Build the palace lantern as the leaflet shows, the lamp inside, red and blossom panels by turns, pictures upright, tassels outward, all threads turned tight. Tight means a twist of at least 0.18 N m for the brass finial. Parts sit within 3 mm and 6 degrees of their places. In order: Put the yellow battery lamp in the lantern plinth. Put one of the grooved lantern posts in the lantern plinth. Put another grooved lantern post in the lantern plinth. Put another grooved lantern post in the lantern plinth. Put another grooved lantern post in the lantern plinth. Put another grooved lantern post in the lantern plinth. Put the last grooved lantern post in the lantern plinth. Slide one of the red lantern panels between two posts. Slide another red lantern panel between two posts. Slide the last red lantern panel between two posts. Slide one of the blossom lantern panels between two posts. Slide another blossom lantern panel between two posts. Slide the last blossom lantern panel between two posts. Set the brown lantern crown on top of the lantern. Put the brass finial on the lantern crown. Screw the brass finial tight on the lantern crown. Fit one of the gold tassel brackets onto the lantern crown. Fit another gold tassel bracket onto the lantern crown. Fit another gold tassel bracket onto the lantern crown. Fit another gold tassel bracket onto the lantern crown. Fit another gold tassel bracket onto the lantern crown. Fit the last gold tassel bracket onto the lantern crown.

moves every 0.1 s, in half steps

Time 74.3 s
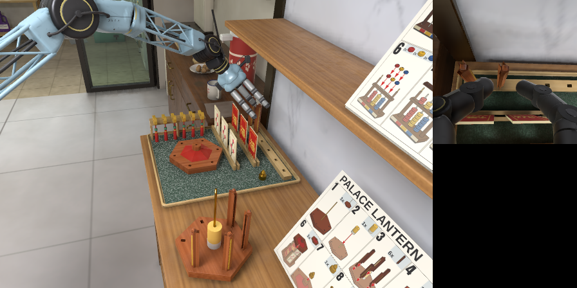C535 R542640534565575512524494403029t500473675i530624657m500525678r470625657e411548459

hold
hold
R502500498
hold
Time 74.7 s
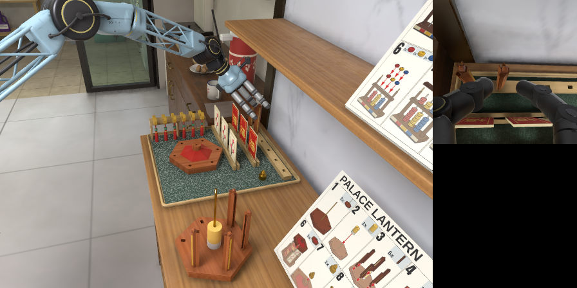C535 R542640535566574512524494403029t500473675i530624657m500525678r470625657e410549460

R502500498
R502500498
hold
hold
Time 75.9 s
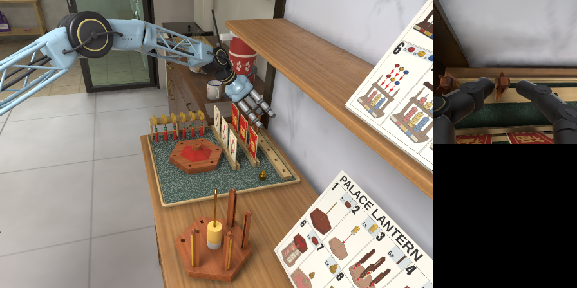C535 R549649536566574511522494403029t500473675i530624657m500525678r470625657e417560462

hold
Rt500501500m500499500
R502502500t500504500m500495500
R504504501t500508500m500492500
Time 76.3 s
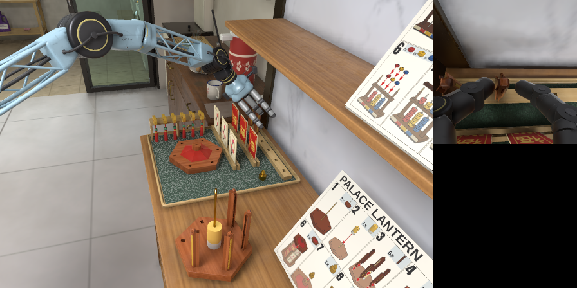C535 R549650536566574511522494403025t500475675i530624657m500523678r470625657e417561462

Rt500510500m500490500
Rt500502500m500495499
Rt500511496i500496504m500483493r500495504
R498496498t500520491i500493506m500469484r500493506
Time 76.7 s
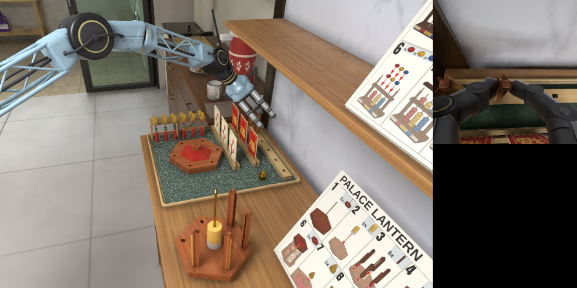C535 R550650536566574511522494403010t500481675i530623659m500514677r470622659e417561462

R500482500t500527487i500493506m500463478r500493506
R500464498500498500500i500492506m500464479r500492506
R501456484503492495500i500492506r500492506e496450476
R504460465504484489500i500492506r500492506e488428468
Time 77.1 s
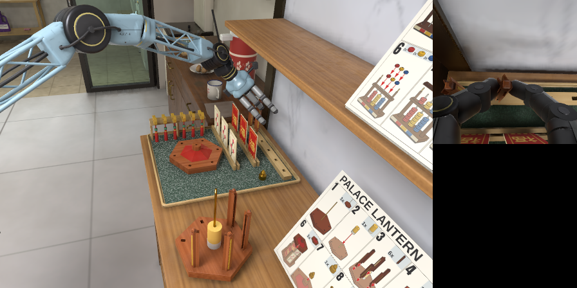C535 R550643534568572514526495403008t500483674i530613667m500514676r470612667e416556460

R504462444507478482500i500492505r500492505e481412461
R502462433509474480500i500492505r500492505e476410458
R500460421510472478500i500493504r500493504
R496458413512472477500i500493504r500493504
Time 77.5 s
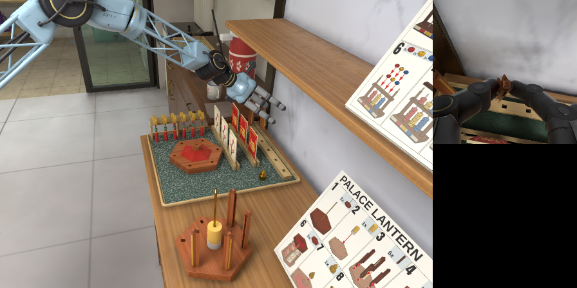C535 R551635520573560532543495410008t500483674i530604672m500514676r470603672e411538452

R492458402514476477500
R486456389516482475500i500495502r500496502
R478456380518492474500
R464462381516506477500i500497501r500498501
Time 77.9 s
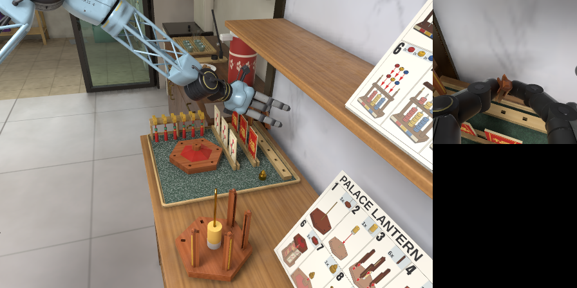C535 R547626497579542545551497414008t500483674i530597675m500514676r470599675e404526447

R456470382513522481500i500497501r500498501
R451482401508532486500
R454492425504538491500
R456498439501540494500
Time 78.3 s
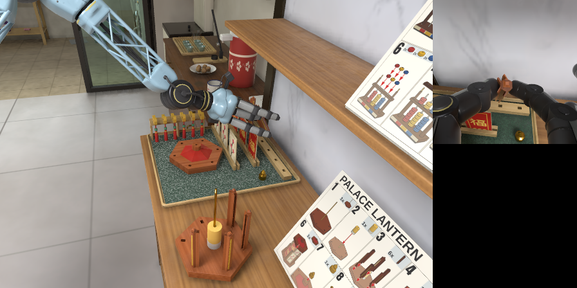C535 R537622477590533529531498405008t500483674i530595676m500514676r470597676e390522453

R458500449499540494500e408540588
R461502456499540496500e405556595
R465506466500540498500e406572597
R466506470500540500500e404588599
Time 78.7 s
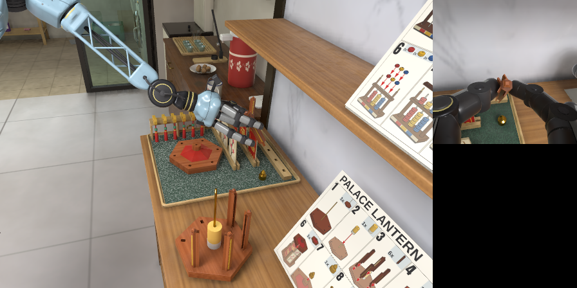C535 R529622466595531504505498400008t500483674i530595676m500514676r470597676e373530469

R465506474500536500500
R470504481500532500500
R476506482498526500500
R481506485498524500500
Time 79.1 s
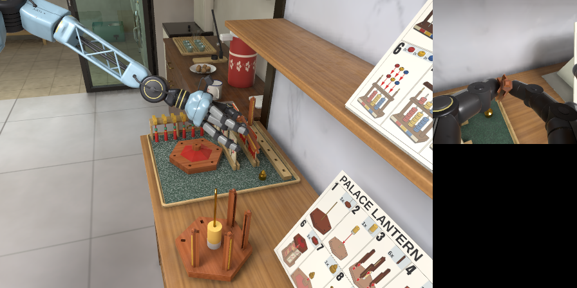C535 R524623460594532486486498401008t500483674i530595676m500514676r470597676e357547484

R481506483500524500500
R479506488500522500500
R481506485498522500500
R483506483498522502500e463646541
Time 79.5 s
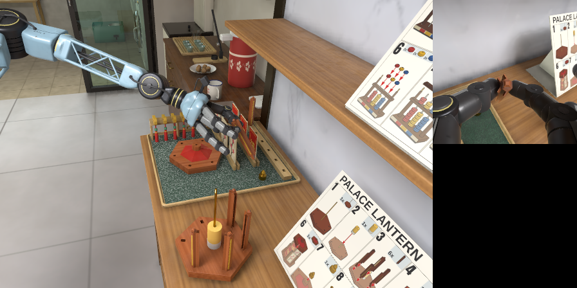C535 R519623456590532471470498405008t500483674i530595676m500514676r470597676e347570494

R480508481500522502500e471646532
R478506478500524502500e482640522
R477508476500526502500e488624512
R477508476500528502500
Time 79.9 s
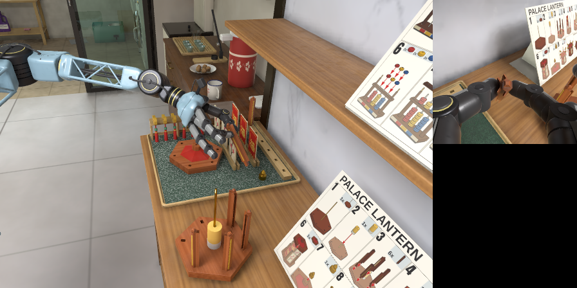C535 R515625450583534457455498411008t500483674i530595676m500514676r470597676e342596499

R477508472500528502500
R476506470501530504500
R467514453503542508500
R458520435506556511500
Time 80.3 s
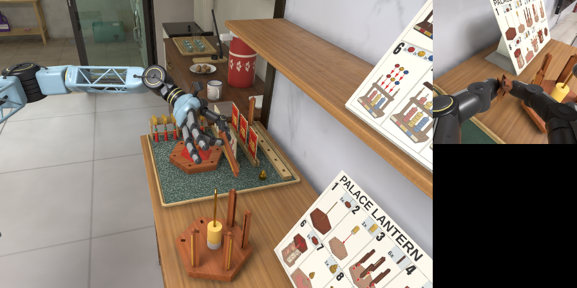C535 R508626442569538438434498425008t500483674i530595676m500514676r470597676e345612499

R453526419513564514500
R452530407520566519500
R453532401526566520500
R455534396528566517500
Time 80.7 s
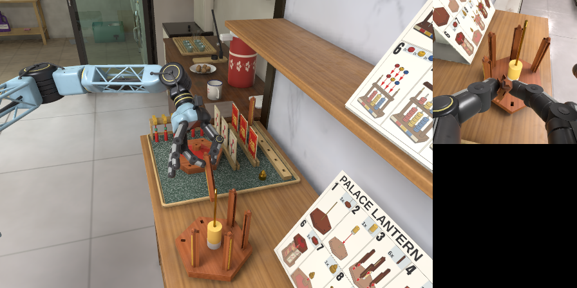C535 R497633422531554422408497462008t500483674i530595676m500514676r470597676e360611497

R456532394529564515500
R458530392530564511500e610450470
R459526398528558507500e600460467
R465522411523550504500
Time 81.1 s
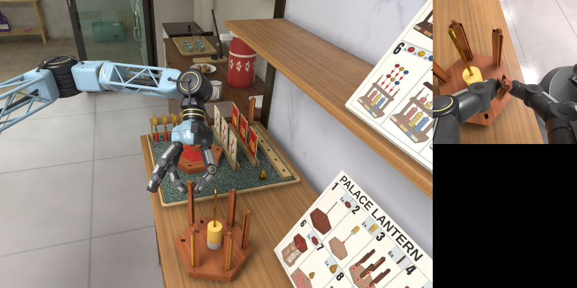C535 R488639401495570429400495502008t500483674i530595676m500514676r470597676e381602492

R474524438517536503500
R485524462511522502500
R492518481504512501500
R497508492t500525487m500464480r500499500
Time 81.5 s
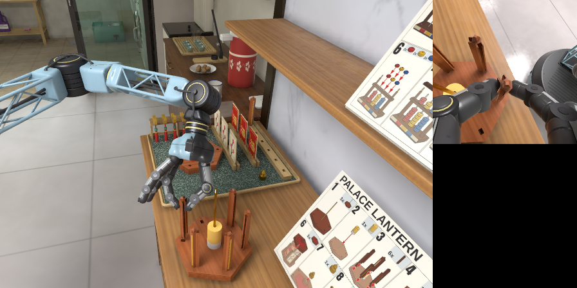C535 R485643394484574435402494517008t500483674i530595676m500514676r470597676e390599488

hold
hold
Rr500499500
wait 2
R498498500
hold
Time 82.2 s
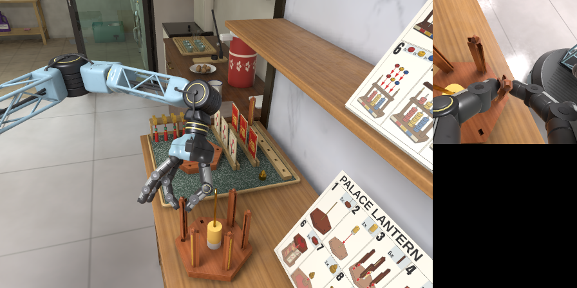C535 R484643394484574435402494517008t500483674i530595676m500514676r470595676e390599488

R498500502
hold
R500500500
R500500498
R498506498500496498500
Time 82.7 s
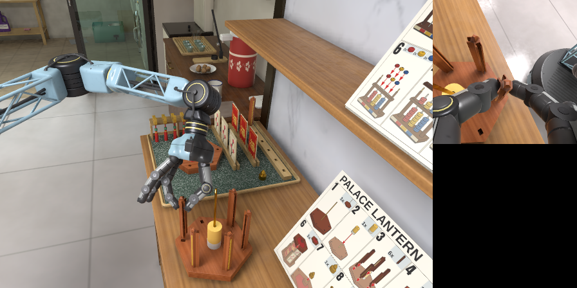C535 R484643394484574435402494517008t500483674i530595676m500514676r470595676e390599488

R498512500
R496510501500496500500
R500508500
R500506500
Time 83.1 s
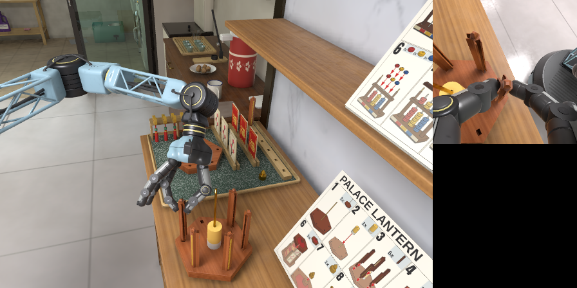C535 R484645394486574435401494514008t500483674i530595676m500514676r470595676e388600489

R500508500
R500512500
R500516500
R500518500
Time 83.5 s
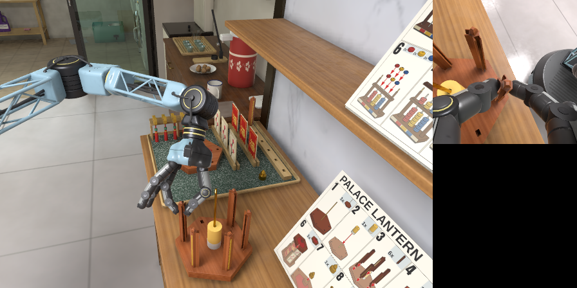C535 R484648394486574434401494514008t500483674i530595676m500514676r470595676e388601489

R500518500
hold
R500508500
hold
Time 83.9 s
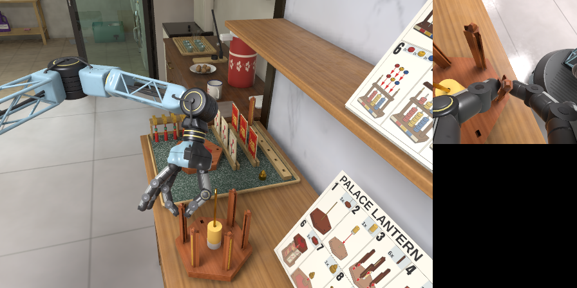C535 R484649394487574434401495514008t500483674i530595676m500514676r470595676e388602489

hold
R500506500t500517493m500475489
R500502500t500504498m500494498
Rt500499500m500499500
Rm500500499
Rt500499500m500500499
hold
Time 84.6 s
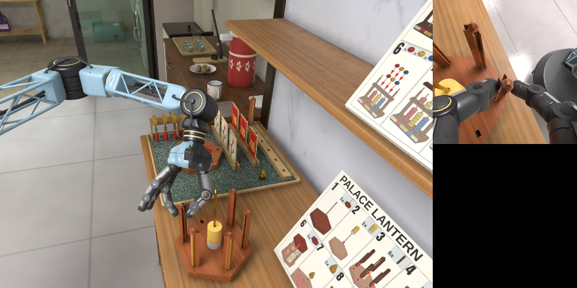C535 R484650394486574434401494514013t500481674i530595676m500517677r470595676e388602489

R500496500t500497500m500502500
R500490500502500500500t500492500i500512494m500508500r500512494
R500478498512500498500t500490501i500517491m500509501r500520489
R499466496524500498500t500494501i500517490m500506501r500520488e516432489
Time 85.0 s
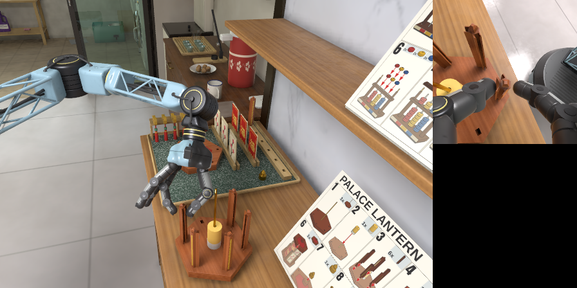C535 R484648394487576437401494514025t500475675i530605671m500523677r470606671e389599489

R499450494538500497500i500516489r500516489e525430483
R500442500544500496500i500513490r500511491e530420476
R507444515540496497500i500510492r500507494e520408476
R512452532530490499500e505414481
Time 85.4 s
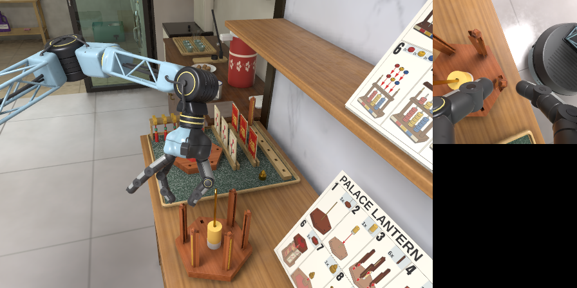C535 R484637395489591460401493511030t500472675i530622659m500525678r470622659e394582485

R521466561516482499500r500502498e483448497
R528478584506472499500e464478513
R532488608498464500500r500501499e453496521
R535490622494458499500e445504524
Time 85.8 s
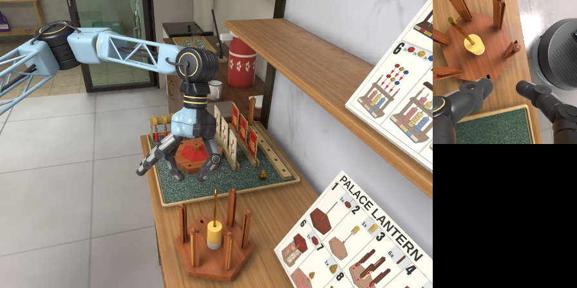C535 R489632409495594465400493495030t500472675i530624657m500525678r470624657e388575486

R536492632494454499500e444508525
R534492632493452497500e449498520
R534496630493452497500e450488515
R534496630495452495500e456494514
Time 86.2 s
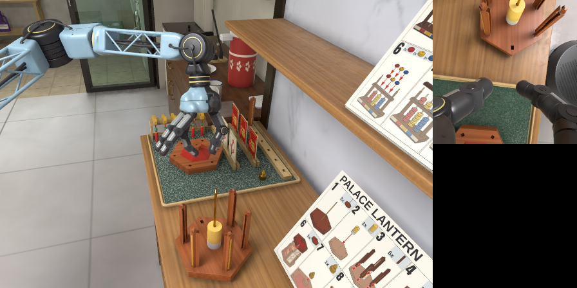C535 R497630439510591460409492460030t500472675i530624657m500525678r470624657e377575490

R535496634495452495500
R536496632495452493500
R536498632495452493500e473508509
R536498630495452493500e479512508
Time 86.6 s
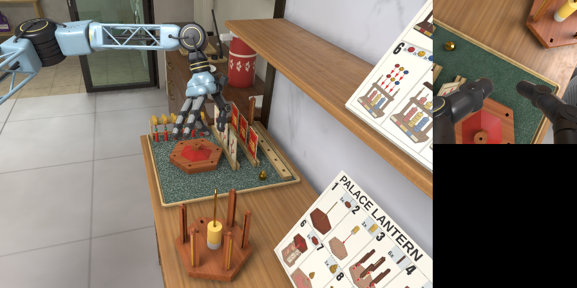C535 R505629467526589462427492432030t500472675i530624657m500525678r470624657e371576492

R538502629496452491500e483512507
R540502627496452489500e489512506
R541504625496452489500e492512503
R541506625498452488500e498510502
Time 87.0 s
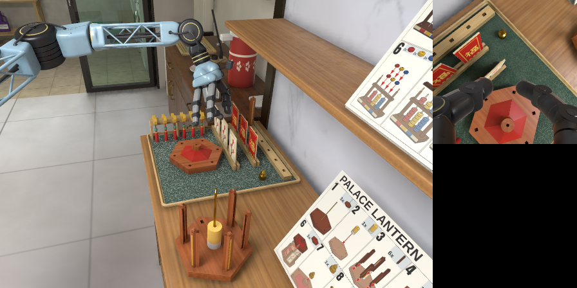C535 R513629494543585470454492411030t500472675i530624657m500525678r470624657e369579493

R541508625500454488500e504514501
R543508624499454486500e512514500
R545510624501452486500e520512498
R545510622501452486500e524512496
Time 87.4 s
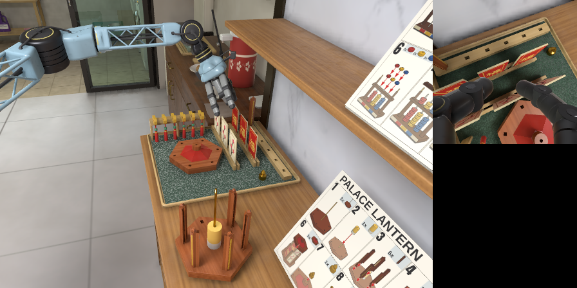C535 R522631521557581485485492401030t500472675i530624657m500525678r470624657e373582493

R546512618502452487500e537508491
R549514611504454489500e546504485
R551518588505462493500e560510481
R548524564506470497500
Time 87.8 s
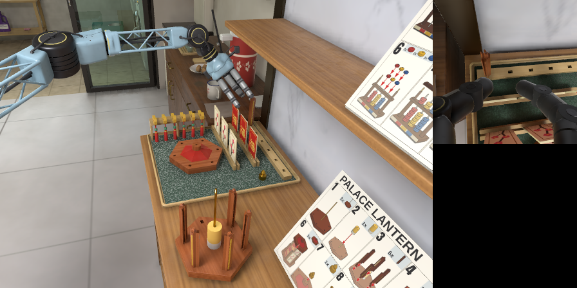C535 R531634545564577504515492401030t500472675i530624657m500525678r470624657e383584490

R544534539504482499500
R538536517504492499500
R523526504502496500500
hold
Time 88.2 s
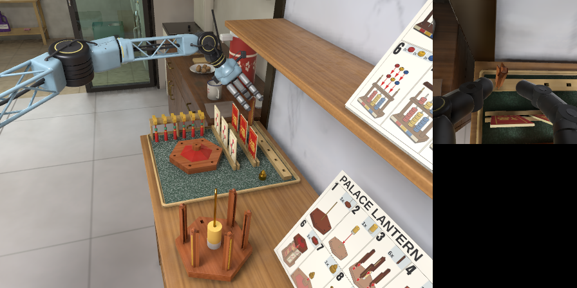C535 R538641551563577510523493403030t500472675i530624657m500525678r470624657e394589486

hold
hold
hold
hold
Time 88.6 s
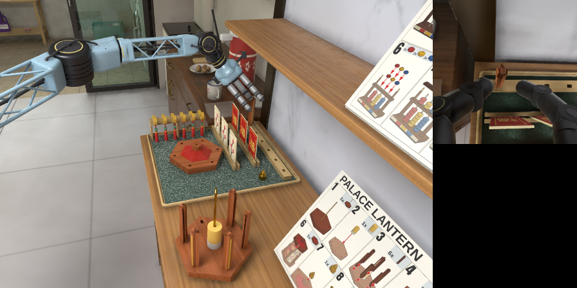C535 R538640551564576511524493403030t500472675i530624657m500525678r470624657e393588486

R513518502
R525536506502502500500
R533546504
R527540505
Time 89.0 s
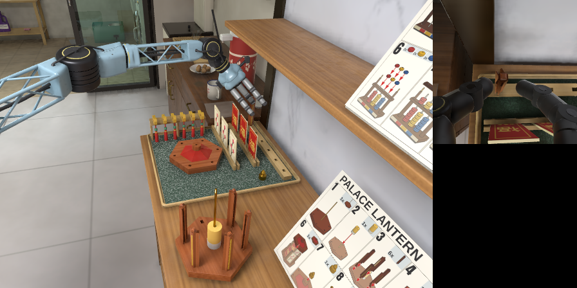C535 R542646551564576510523494403030t500472675i530624657m500525678r470624657e400593483

R515522505
hold
R500500498
hold
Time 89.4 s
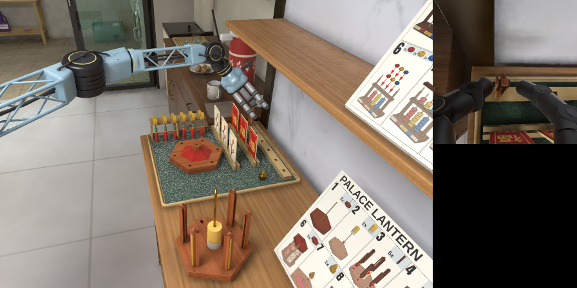C535 R544649552564576511523494403030t500472675i530624657m500525678r470624657e403595481

R502500498
R502500500t500501500m500499500
R502502500t500504500m500496500
R504506501t500508500m500492500
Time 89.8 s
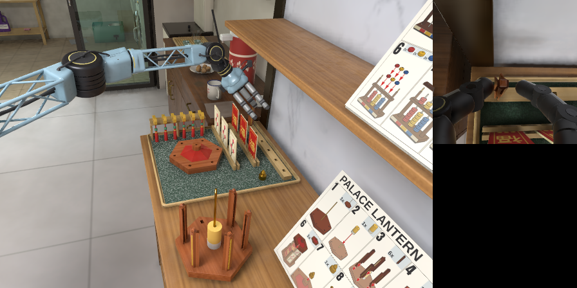C535 R545650552564576511523494403028t500473675i530624657m500524678r470624657e403595481

Rt500510500m500490500
Rt500502500m500497499
Rt500511496i500496504m500484493r500495504
R500496500t500504499i500500501m500494498r500500501
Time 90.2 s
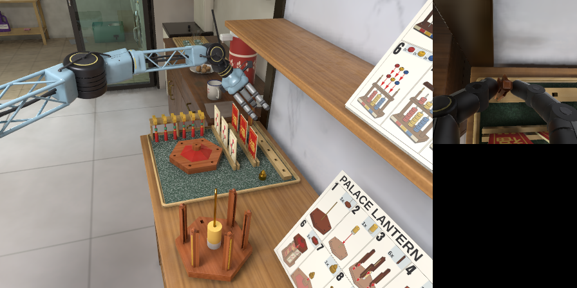C535 R545650552564576511523494403012t500480675i530624658m500515676r470623658e404596481

R500482500t500514495i500495504m500481493r500495504
R500468498t500523490i500495504m500467483r500493505
R503466485t500526487i500492506m500462478r500492506
R509476470i500495504r500492506e485486507
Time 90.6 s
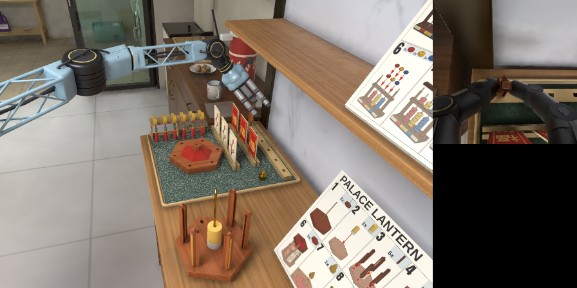C535 R545646552564576511523494403008t500482675i530615665m500514676r470617662e404593481

R516484444500498498500i500496503m500463479r500492505
R522490421500496498500r500492505
R527490393502494498500i500498501r500492505
R529490379501490496500r500493504e474432503
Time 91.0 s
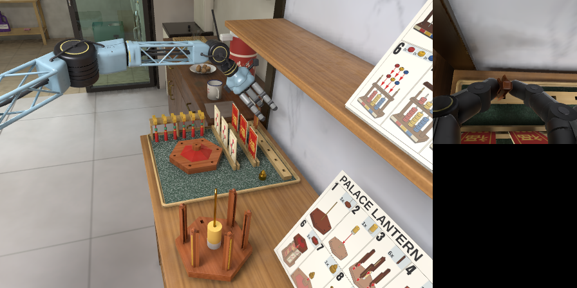C535 R550643535564575513526495404008t500483675i530609670m500514676r470607669e398585483

R522488378501486496500r500493504e484424493
R516488387499482496500i500497502r500493504e497420482
R511486396500480498500i500495503r500494503e509414470
R505486408500478498500i500496502r500494503e515412461
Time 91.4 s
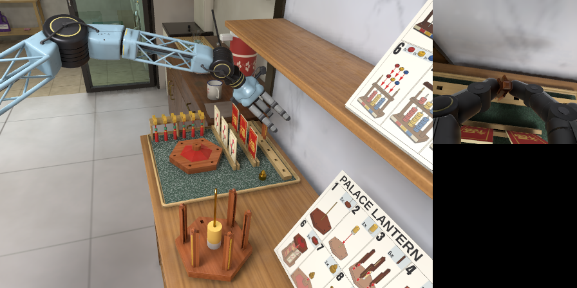C535 R554640512565573522538495408008t500483675i530605672m500514676r470599674e397568480

R503484414502476498500e522418455
R499486419502474498500i500498501e523434457
R499484417502470498500i500496502e527446456
R495484420502468498500e532452453
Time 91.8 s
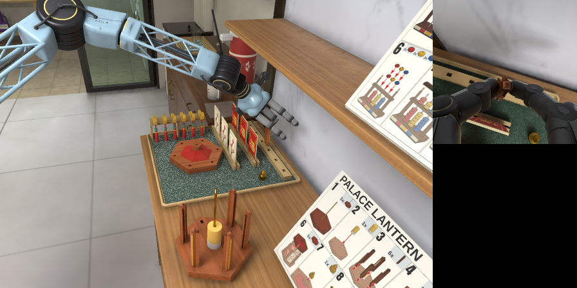C535 R554637495561571535554494416008t500483675i530602674m500514676r470595676e401554471

R491482420504464497500e537452446
R483480416504454497500i500497501e547454436
R473478407504444497500e560458426
R460482404504436499500e566466419
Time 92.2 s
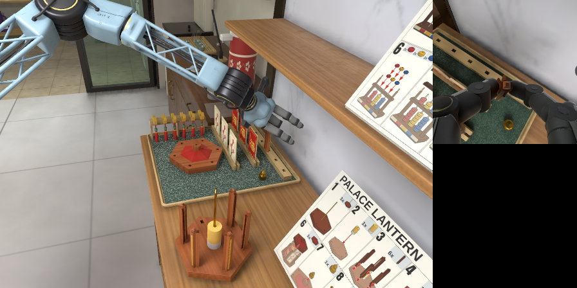C535 R550633477549569554577494437008t500483675i530597675m500514676r470595676e410544459

R448488406502430502500i500497501e572480416
R435498412500428502500e569494422
R426502420499426504500e563504432
R418510428497426505500e555514443
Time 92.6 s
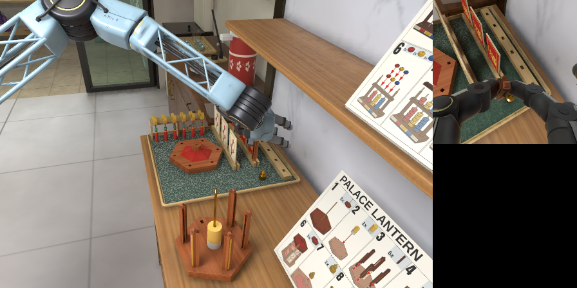C535 R537632460519568571598493481008t500483675i530595676m500514676r470595676e422541444

R412516433496428503500e545518457
R406522440494430503500e534520473
R401526447492430503500e524520487
R400532453492430501500e513516496
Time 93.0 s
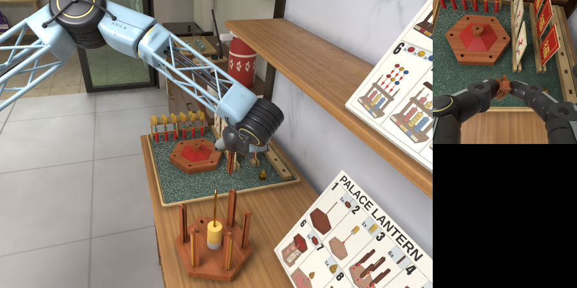C535 R517636447484571569595492530008t500483675i530594676m500514676r470595676e428543438

R399534458492432499500e502504500
R399530458492430499500e498486488
R404528455491428498500e495484493
R420524450491424498500e493498507
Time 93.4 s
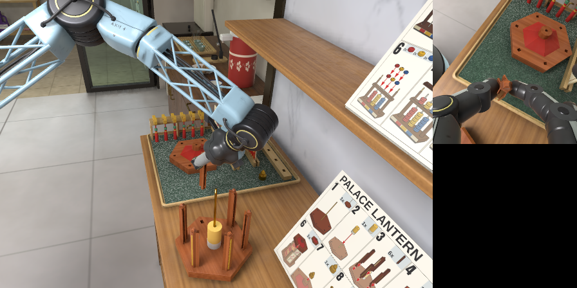C535 R496643438457574551570492571008t500483675i530594676m500514676r470595676e428540437

R433518445491420498500e491510520
R455510441493416497500e498518521
R479504439496416499500e499520518
R509492437496418499500e510524510
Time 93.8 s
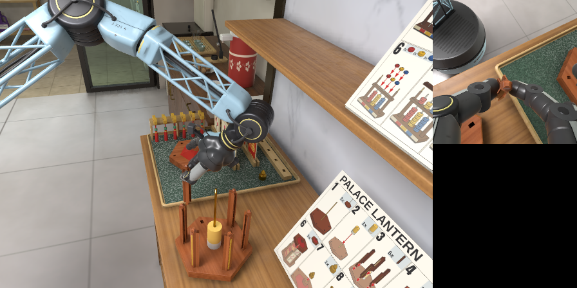C535 R486645425439577519520492598008t500483675i530594676m500514676r470595676e427542440

R533484437496422501500e517528503
R548480442494434503500
R553482454494448503500
R541492470496466501500
